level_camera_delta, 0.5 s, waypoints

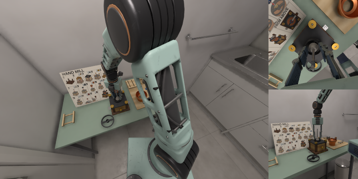R -129 558 395, 0 100 2, 97 0 -23, 41. Base. Camera 690, 0 77 64, 100 0 0

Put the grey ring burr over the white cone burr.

R514382515501490500501 B500500500
